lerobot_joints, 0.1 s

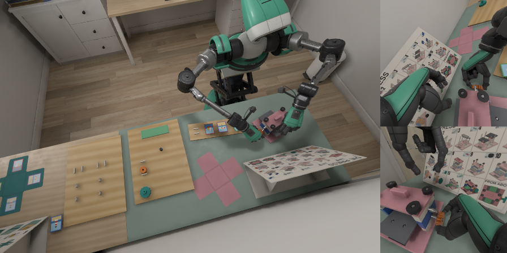R joints 112 58 -108 100 120 -31 19, 569 -102 40, -20 61 -77, 95 31 0, 18, tips 15 22 124, 15 66 125, 7 45 63, -10 43 56, -22 42 51. L joints 126 21 -100 80 97 -59 25, 609 -37 158, 0 1 -100, -80 60 0, 34, tips 16 -22 124, 24 -71 125, 6 -71 125, -10 -40 66, -21 -39 60. Torso joints 171. Base. Camera 887 -566 1021, -43 8 -90, 25 97 -4
{"right_j1.pos": 111.9, "right_j2.pos": 58.1, "right_j3.pos": -108.0, "right_j4.pos": 100.3, "right_j5.pos": 120.4, "right_j6.pos": -31.2, "right_j7.pos": 19.5, "right_grip.pos": 19, "right_thumb_x.pos": 14.5, "right_thumb_y.pos": 22.5, "right_thumb_z.pos": 124.4, "right_index_x.pos": 14.8, "right_index_y.pos": 66.1, "right_index_z.pos": 125.2, "right_middle_x.pos": 6.5, "right_middle_y.pos": 44.7, "right_middle_z.pos": 62.8, "right_ring_x.pos": -9.8, "right_ring_y.pos": 43.4, "right_ring_z.pos": 55.6, "right_little_x.pos": -22.0, "right_little_y.pos": 41.5, "right_little_z.pos": 51.3, "left_j1.pos": 125.7, "left_j2.pos": 20.8, "left_j3.pos": -99.8, "left_j4.pos": 79.7, "left_j5.pos": 96.6, "left_j6.pos": -58.7, "left_j7.pos": 24.6, "left_grip.pos": 36, "left_thumb_x.pos": 15.7, "left_thumb_y.pos": -22.0, "left_thumb_z.pos": 124.0, "left_index_x.pos": 24.1, "left_index_y.pos": -71.1, "left_index_z.pos": 125.3, "left_middle_x.pos": 5.8, "left_middle_y.pos": -71.2, "left_middle_z.pos": 125.3, "left_ring_x.pos": -9.7, "left_ring_y.pos": -40.2, "left_ring_z.pos": 66.0, "left_little_x.pos": -21.3, "left_little_y.pos": -39.2, "left_little_z.pos": 59.7, "t1.pos": 171.1, "forward.pos": 0.0, "left.pos": 0.0, "turn_left.pos": 0.0}

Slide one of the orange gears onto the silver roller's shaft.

{"right_j1.pos": 112.3, "right_j2.pos": 57.7, "right_j3.pos": -108.5, "right_j4.pos": 101.1, "right_j5.pos": 119.2, "right_j6.pos": -30.4, "right_j7.pos": 21.2, "right_grip.pos": 3, "right_thumb_x.pos": 16.8, "right_thumb_y.pos": 46.9, "right_thumb_z.pos": 117.4, "right_index_x.pos": 18.9, "right_index_y.pos": 43.8, "right_index_z.pos": 117.2, "right_middle_x.pos": 6.5, "right_middle_y.pos": 44.7, "right_middle_z.pos": 62.7, "right_ring_x.pos": -9.9, "right_ring_y.pos": 43.6, "right_ring_z.pos": 55.4, "right_little_x.pos": -21.3, "right_little_y.pos": 40.7, "right_little_z.pos": 52.2, "left_j1.pos": 125.7, "left_j2.pos": 20.8, "left_j3.pos": -99.8, "left_j4.pos": 79.7, "left_j5.pos": 96.6, "left_j6.pos": -58.7, "left_j7.pos": 24.6, "left_grip.pos": 35, "left_thumb_x.pos": 15.5, "left_thumb_y.pos": -22.0, "left_thumb_z.pos": 124.0, "left_index_x.pos": 24.1, "left_index_y.pos": -71.2, "left_index_z.pos": 125.3, "left_middle_x.pos": 5.7, "left_middle_y.pos": -71.2, "left_middle_z.pos": 125.3, "left_ring_x.pos": -9.7, "left_ring_y.pos": -40.2, "left_ring_z.pos": 65.9, "left_little_x.pos": -21.0, "left_little_y.pos": -39.3, "left_little_z.pos": 59.0, "t1.pos": 171.1, "forward.pos": 0.0, "left.pos": 0.0, "turn_left.pos": 0.0}
